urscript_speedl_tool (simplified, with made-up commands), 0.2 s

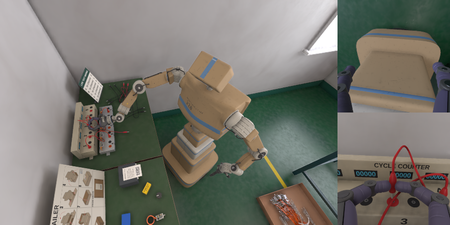R -569 974 615, -96 9 -26, -26 0 96, 5, tips 0 -12 130, 0 9 131. L 452 1388 435, -4 96 26, -74 15 -66, 126, tips 0 75 146, 0 -74 147. Base. Camera 1890, 2 80 61, 100 -2 0

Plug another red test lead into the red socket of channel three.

right: speedl(in_tool([-0.018, 0.008, -0.007, 0.00, 0.08, -0.01]), a=5)
right: rq_move(255)
right: set_thumb([0.000, 0.000, 0.000])
right: set_index([0.000, 0.000, 0.000])
left: speedl(in_tool([0.000, 0.000, 0.000, 0.00, 0.00, 0.00]), a=5)
left: rq_move(0)
left: set_thumb([0.000, 0.000, 0.000])
left: set_index([0.000, 0.000, 0.000])
set_base([0.000, 0.000, 0.00])
